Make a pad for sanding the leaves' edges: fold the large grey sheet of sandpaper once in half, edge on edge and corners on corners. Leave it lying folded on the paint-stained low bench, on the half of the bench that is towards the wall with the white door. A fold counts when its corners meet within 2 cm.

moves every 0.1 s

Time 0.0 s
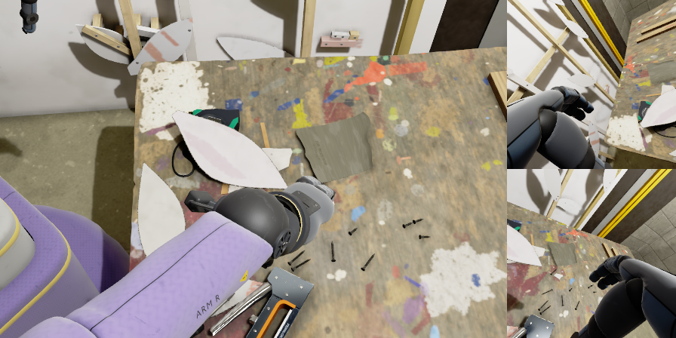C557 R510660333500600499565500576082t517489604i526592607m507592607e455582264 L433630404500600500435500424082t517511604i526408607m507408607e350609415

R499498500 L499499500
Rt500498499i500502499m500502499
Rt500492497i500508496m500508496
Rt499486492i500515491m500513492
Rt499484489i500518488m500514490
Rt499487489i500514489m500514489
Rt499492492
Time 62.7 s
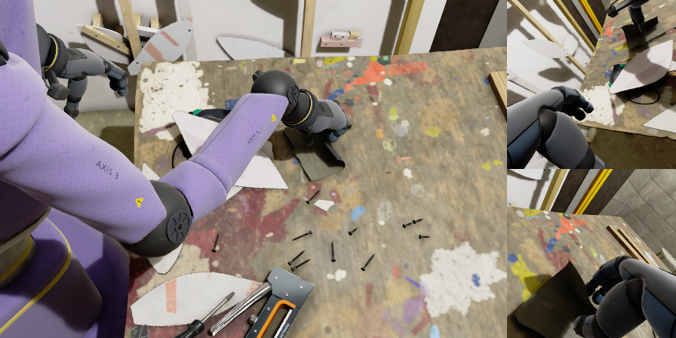C557 R527708404500600500594500534027t517519606i526562606m507562606e467650332 L432681404492599490436487424082t517511604i526408607m507408607e355655423

hold
R501499495501500497500t500494500i500506500m500506500
R502501490502500495500t500482500i500517500m500517500
R501506487503500493500t500479500i500520500m500519500
R501509487503500492500m500516500
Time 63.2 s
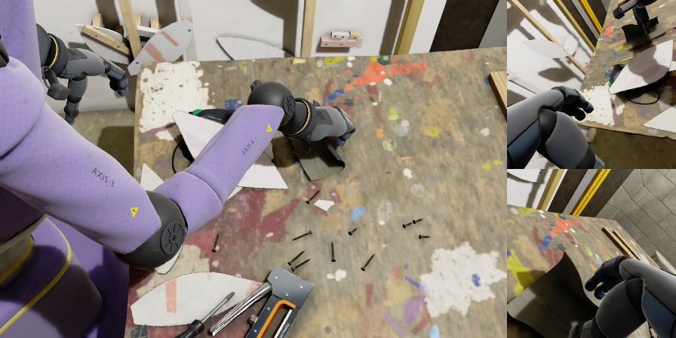C557 R528710400507600503594493534053t516506606i526575607m507575607e465651328 L432681403492599490436487424082t517511604i526408607m507408607e355655423

R499507491m500508500
hold
R499498500500500499500
hold
hold
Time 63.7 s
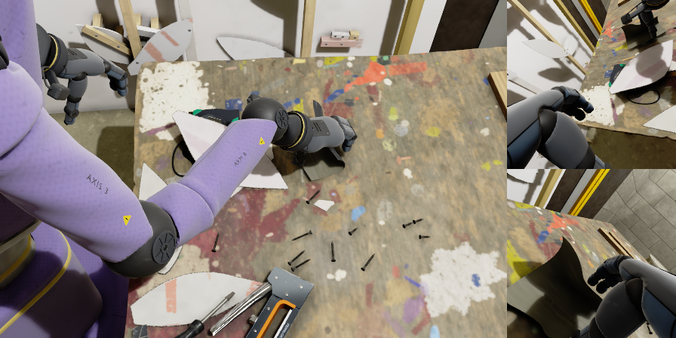C557 R528712398511599504593488534070t516497606i526583607m507583607e463651326 L432681404492599490436487424082t517511604i526408607m507408607e355655423

hold
hold
R500503501e504499502
R501507501e504499504
R501508500
R499506500501500499500
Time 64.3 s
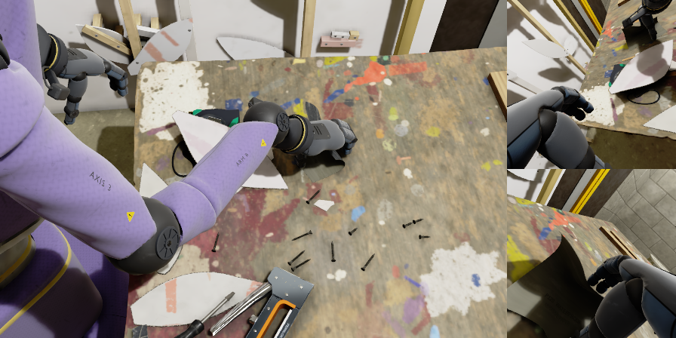C557 R529715398512599504593488534070t516497606i526583607m507583607e464651327 L432681404492599490436487424082t517511604i526408607m507408607e355655423

R499503499
hold
Rt501501500
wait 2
Rt501502501
hold
Rt501507501i500495500m500495500
R499501499500500497500t501505500
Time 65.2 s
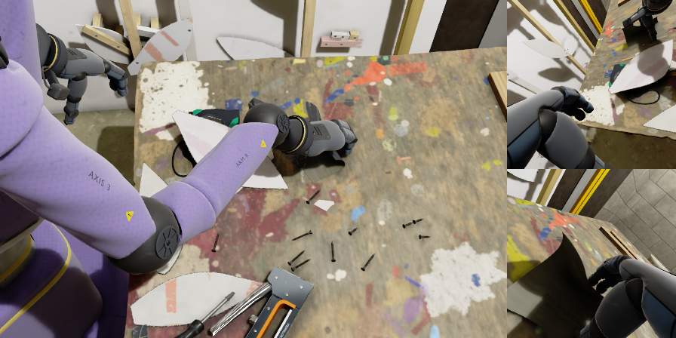C557 R529715398512599505593487534070t516497606i526582607m507582607e464651327 L432681404492599490436487424082t517511604i526408607m507408607e355655423

R500500499501500495500
R501500500502500495500t501506500i500497500m500497500
R501501500502500495500t500503501i500499500m500500499
R500501499502500495500t500507501i500497500m500498500
R499501498501500495500i500497500
